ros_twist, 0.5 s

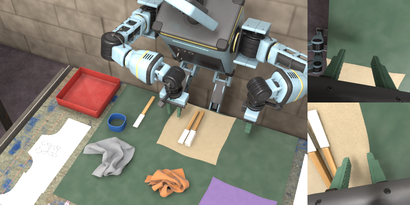R 457 48 912, 0 1 -100, 1 -100 -1, 32. L 417 360 948, -1 0 -100, 100 0 -1, 50. Base. Camera 1398 460 2158, -58 -31 -75, -44 90 -3

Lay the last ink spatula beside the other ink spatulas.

right_twist: {linear: {x: 0.003, y: -0.181, z: 0.008}, angular: {x: -0.01, y: 0.00, z: -0.02}}
right_gripper: {position: 0.036}
left_twist: {linear: {x: 0.000, y: 0.000, z: 0.000}, angular: {x: 0.00, y: 0.00, z: 0.00}}
left_gripper: {position: 0.050}
cmd_vel: {linear: {x: 0.000, y: 0.000}, angular: {z: 0.000}}
